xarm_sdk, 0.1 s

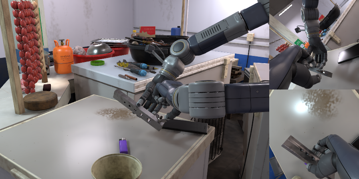R 674 15 97, 53 78 -33, 23 -50 -83, 26, tips 16 27 124, 20 67 125, 3 67 126, -13 67 122, -28 64 109. L 595 93 120, 26 -51 -82, -7 84 -54, 12, tips 15 -28 124, 15 -66 126, 6 -43 74, -10 -40 66, -21 -39 60. Camera 682 740 402, 0 -95 -32, -100 0 0
right.set_servo_cartesian([673.6, 14.7, 97.5, -111.4, -26.4, -24.2])
right.set_gripper_position(227)
right.move_thumb(16.2, 26.9, 124.0)
right.move_index(20.1, 67.5, 125.4)
right.move_middle(3.3, 67.5, 125.6)
right.move_ring(-12.6, 67.5, 121.6)
right.move_little(-27.5, 63.8, 109.4)
left.set_servo_cartesian([595.2, 93.3, 120.4, -146.6, 10.6, -168.2])
left.set_gripper_position(110)
left.move_thumb(15.5, -27.5, 124.0)
left.move_index(15.4, -66.4, 125.6)
left.move_middle(5.9, -43.4, 74.0)
left.move_ring(-9.8, -40.3, 65.8)
left.move_little(-21.4, -38.9, 59.6)

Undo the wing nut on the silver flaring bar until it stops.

right.set_servo_cartesian([673.3, 14.7, 98.7, -111.4, -26.4, -24.2])
right.set_gripper_position(96)
right.move_thumb(19.1, 61.9, 109.1)
right.move_index(20.3, 46.8, 118.5)
right.move_middle(4.5, 55.7, 121.2)
right.move_ring(-11.7, 62.4, 120.0)
right.move_little(-27.4, 64.2, 109.4)
left.set_servo_cartesian([597.2, 90.5, 119.2, -147.8, 9.1, -169.4])
left.set_gripper_position(113)
left.move_thumb(15.4, -27.0, 124.3)
left.move_index(15.3, -66.2, 125.6)
left.move_middle(5.7, -43.5, 74.2)
left.move_ring(-9.8, -40.4, 65.5)
left.move_little(-21.2, -38.9, 59.7)
